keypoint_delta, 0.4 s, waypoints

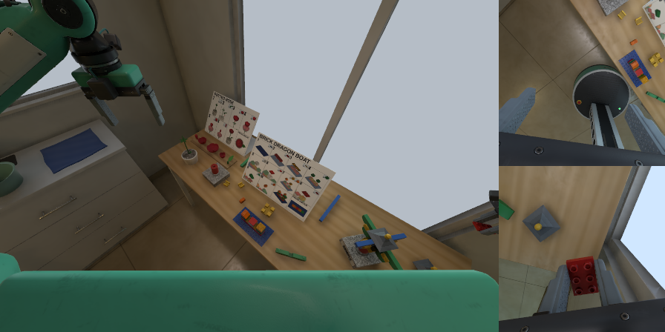R 800 570 205, 1 100 0, 26 0 97, 31. L -287 249 359, 0 100 0, 100 0 0, 110. Base. Camera 827, 0 77 64, 100 0 0

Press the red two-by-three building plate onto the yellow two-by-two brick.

R420446523498499510498500489 L500500500500500501500501501 B500500500
